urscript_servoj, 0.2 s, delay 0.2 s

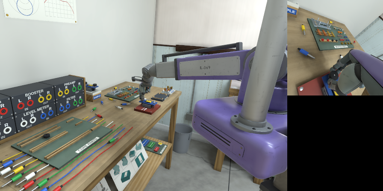R joints -14 77 121 -23 -46 40, 731 131 66, -1 1 -100, 97 -25 -1, 17, tips 15 32 122, 24 63 123, 6 65 123, -8 28 65, -17 31 57. Torso joints 701. Base. Camera -312 568 466, 87 -37 -32, -38 -92 5
servoj([-0.2428, 1.3469, 0.121, -0.3942, -0.8039, 0.6909])
rq_move(208)
set_thumb([0.015, 0.032, 0.122])
set_index([0.024, 0.063, 0.123])
set_middle([0.006, 0.065, 0.123])
set_ring([-0.008, 0.028, 0.065])
set_little([-0.017, 0.031, 0.057])
set_torso([0.701])
set_base([0.000, 0.000, 0.0000])

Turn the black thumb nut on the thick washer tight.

servoj([-0.3456, 1.3719, 0.198, -0.6537, -1.3847, 1.6581])
rq_move(248)
set_thumb([0.017, 0.046, 0.117])
set_index([0.022, 0.054, 0.121])
set_middle([0.006, 0.059, 0.120])
set_ring([-0.008, 0.029, 0.063])
set_little([-0.016, 0.031, 0.058])
set_base([0.000, 0.000, 0.0005])
